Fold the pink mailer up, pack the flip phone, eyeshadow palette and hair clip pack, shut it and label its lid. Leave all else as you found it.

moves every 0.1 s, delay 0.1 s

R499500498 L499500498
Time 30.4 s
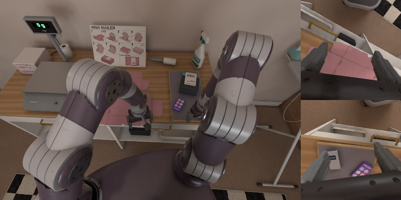C556 R561681339500600501404500473094e552556317 L485677329499600499403499474094e468559295

B502504495
B507514483
B514527469
B520538455
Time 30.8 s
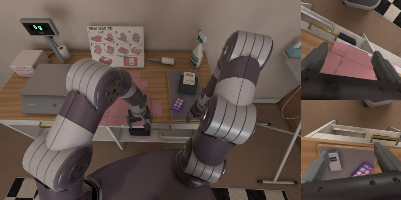C556 R560681339499600501404500474094e550556317 L484676329499600499403499474094e466558295

B525546446
B527550442
B526548444
B523542450
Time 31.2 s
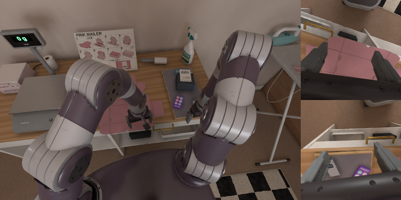C556 R563680339501600501404501473094e556556317 L486677329500600499404500474094e472558294

B518533460
B511521474
B505509489
hold
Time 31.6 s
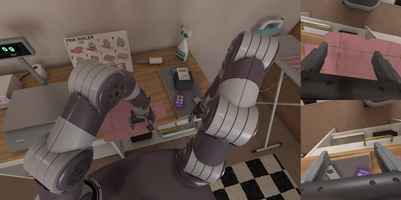C557 R567680336501600501404501474094e560556312 L490676326500600499403499474094e476557290

hold
hold
hold
L498501498
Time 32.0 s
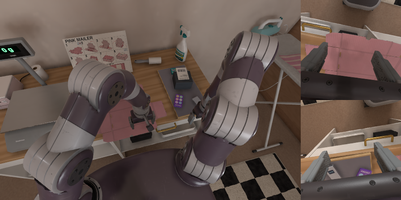C557 R566680336500600501404501474094e558556313 L489676326499600499403499474094e474558291

hold
hold
hold
hold
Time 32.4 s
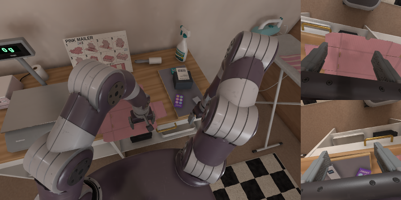C557 R566680336501600501404501474094e559556313 L489676326499600499403499474094e474558291

R486504502500500500500 L484505505500500500460
R471508507 L468510513500500500460
R459510511 L459514519501500500460
R452512513 L454516521501500500460
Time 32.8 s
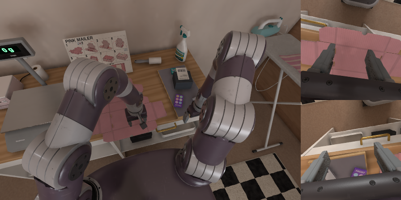C557 R557683339501600500404501474094e554557316 L480679331500600499403500474054e470559294

R450513514 L453515521501500500460
R451512514 L453515521501500501475
R450513514 L453515522
R450513514 L453515522
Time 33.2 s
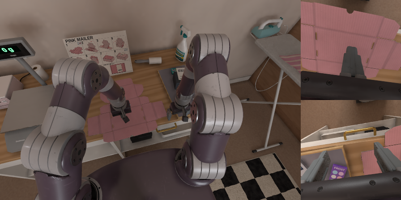C557 R536688346501600500404501474094e539562322 L461686341500600499403500474000e458565302

R450513514 L453516522
R450513515 L453516521
R450513515 L453515521
R450512514 L453515521501499500500
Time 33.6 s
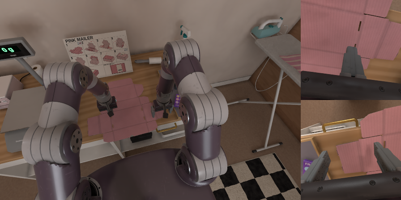C557 R514694354501600500404501474094e523569326 L441692352500600499403500474000e445573309

R450512514 L454515521
R451513515500500500500 L455516520
R450513515 L460519518
R452513514 L468522514
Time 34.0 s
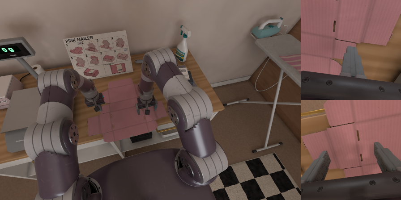C557 R492699361501600499404501474094e509578328 L421700362501600499404501473000e433585314

R458516512501500501500 L481524507
R467519509 L494522500
R481520504 L501514497
R493520500
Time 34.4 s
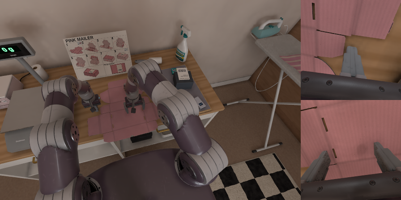C557 R475707367501600500404501473094e499590328 L414709365501600499404501473000e427597316

R499517499
R501513499
R502508498
hold
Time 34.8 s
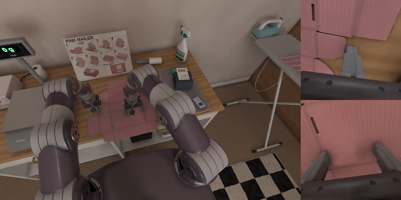C557 R474712368500600500404500473094e496596330 L414709366501600500404501473000e427598317

hold
hold
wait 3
L501501499
L500506499
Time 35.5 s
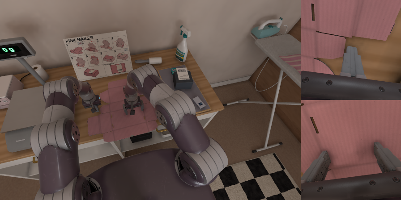C557 R474712368500600500404500473094e497596330 L414710366501600500404501473000e427599317

L500511499
L500510499
L502508498
L505503500
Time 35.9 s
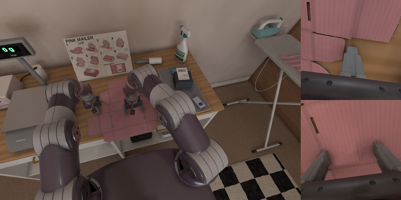C557 R474712368500600500404500473094e497596330 L413713366501600500404501473000e427602317

L509501500
L507500500
L504498499
L504493499
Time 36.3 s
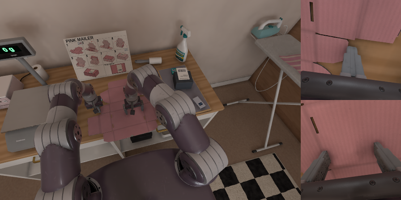C557 R474712368500600500404500473094e497596330 L415714367500600500404500473000e428603318

L505488499
L508484500
L510483500
L515483502
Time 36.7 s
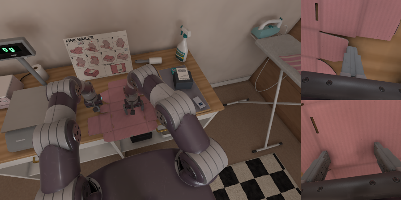C557 R474712368500600500404500473094e497596330 L416709368500600500404500473000e429599318

L519484503
L524488504
L527494505
L528500506
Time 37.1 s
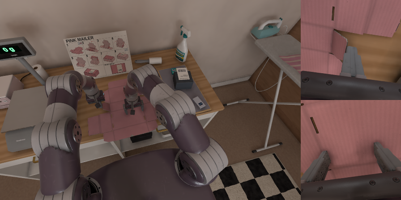C557 R474712368500600501404500474094e497597331 L422701370500600500404500473000e433593318

L526503506
L525508504
L523511504
L520516503
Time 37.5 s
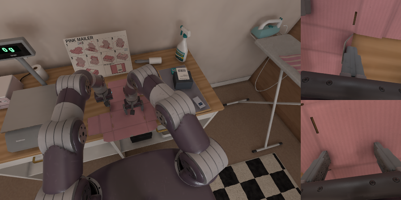C557 R473712368500600500404500473094e497596330 L433703372500600500404500473000e440595319

L516519502
L510515500
hold
L498490497
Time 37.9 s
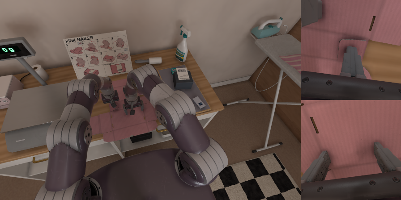C557 R473712368500600500404500474094e497596330 L440710374500600500404500473000e444602320

L494477495
L489470494
L486471492
R502509498500500498500 L491479482502500501500
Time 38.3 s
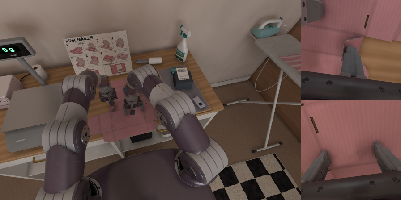C557 R473712368500600500404500473094e496596330 L438701373500600500404500473000e442594319

R502510498501500497500 L499490470503500501500
R502510498501500497500 L504494459505500501500
L506495452506500501500
L512499451507500500500
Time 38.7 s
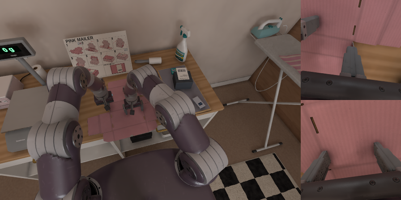C557 R473712368500600501404500473094e496597330 L436695361499600506404501473000e441579313

L518505454508500500500
L525511458508499499500
L524512468507499499500
L522513471508500498500
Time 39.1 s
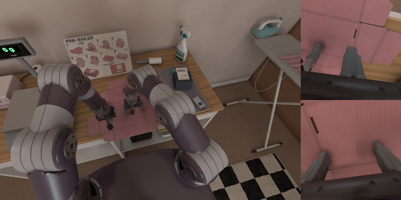C557 R473712369500600501404500473094e496597331 L443696341500598519404505473000e445572306

L529516467510500497500
L534517463511501495500
L534518462511502493500
L531521466510502492500
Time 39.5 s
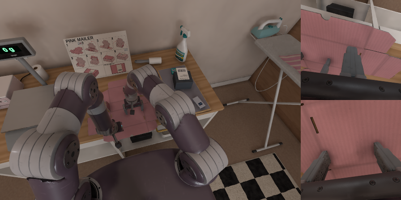C557 R473712369500600500404500473094e496597331 L454702327503594533404512475000e454578304

L522527476509501493500
L514533488507501495500
L507536498506501497500
L503532506505501498500
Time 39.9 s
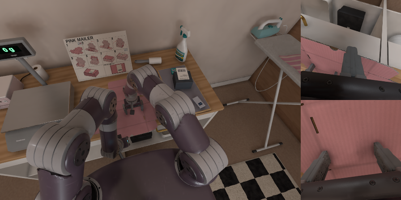C557 R473712369500600501404500473094e496597331 L463713317511589545405523479000e463595304

L503523511503500498500
L502513511
L501502508501500500500
L501493503
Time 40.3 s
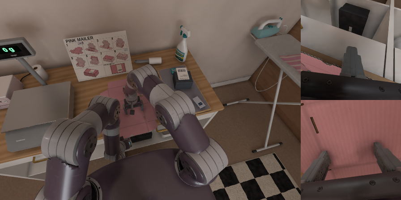C557 R473712368500600501404500473094e496597331 L464723320513586550405526480000e462607306

L501489500
L501487499
L501483501
L500480504499499500500
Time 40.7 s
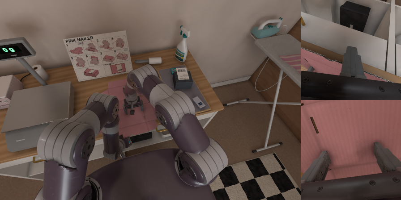C557 R473712369500600501404500473094e496597331 L464718321513586550405525481000e462602305

L498477508498499501500
L495476513496500502500
L490478517494499503500
L484481520492499504500
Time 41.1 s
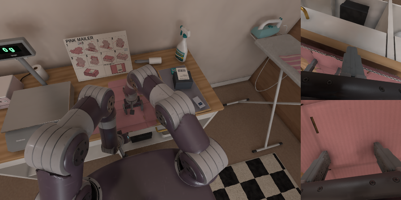C557 R473712369499600501404500474094e496597331 L463708324511588546405523479000e460589304

L479485522490499505500
L477489522488499505500
L478495522486499504500
L482501521485500503500
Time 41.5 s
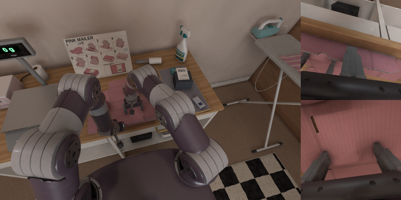C557 R473712369500600501403500474094e496597331 L455701332504595532404513475000e453577304

L486507517485500503500
L485509517485499503500
L491509512487499501500
L498507507490500500500
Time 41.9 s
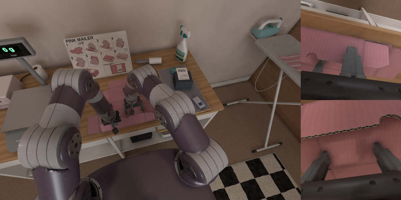C557 R473712369500600501403500474094e496597331 L447703340500600509404503473000e448578310

L500505503
L500504503
hold
L502500499
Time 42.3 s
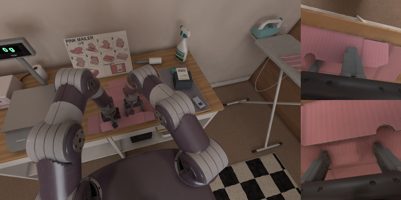C557 R473712369500600501403500474094e496597331 L446704342500600500404500473000e447581313

L506493492
L512488484
R504508496500500498500 L519488477
R504507496499500499500 L520491477
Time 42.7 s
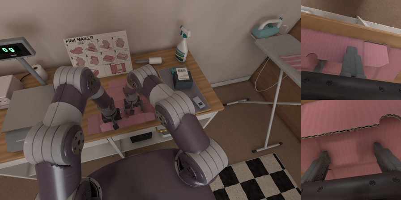C557 R473712369500600501403500474094e496597330 L449701338500600500404500473000e450577310

L512497486
hold
hold
hold
